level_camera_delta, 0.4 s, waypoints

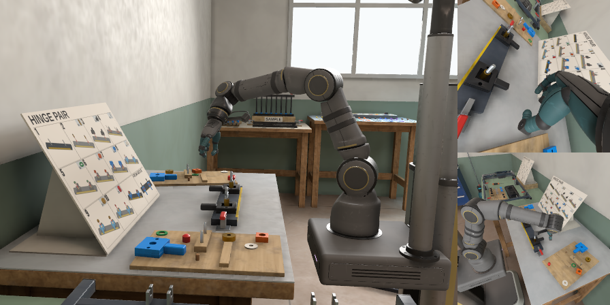R -57 223 1234, -9 100 1, -48 -3 -88, 23, tips 14 15 91, 13 65 92, 5 36 63. Base. Camera 327, 0 17 99, 100 -2 0

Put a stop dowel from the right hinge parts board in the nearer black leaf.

R453512594497573495494t500505499i501492498m500500498 B500500500
